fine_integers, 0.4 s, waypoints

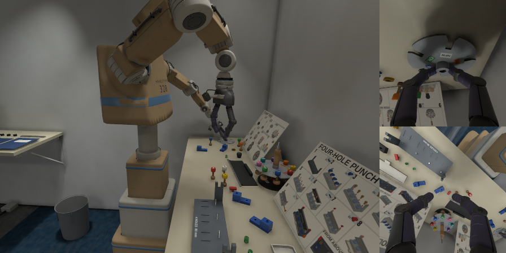R 347 -253 1097, -1 0 -100, -57 82 0, 38, tips 0 -27 146, 0 27 147. L 461 573 803, 54 -13 -83, 25 97 1, 20, tips 0 18 146, 0 -18 146. Base. Camera 283 -941 1291, -7 96 -26, 100 8 1
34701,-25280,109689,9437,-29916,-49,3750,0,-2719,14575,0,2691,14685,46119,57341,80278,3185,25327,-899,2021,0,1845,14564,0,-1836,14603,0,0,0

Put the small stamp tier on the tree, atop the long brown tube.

34704,-25283,109694,9438,-29920,-51,3759,0,-2720,14573,0,2745,14678,46124,57509,86042,3180,25320,-892,548,0,210,13912,0,569,13568,5,4,1
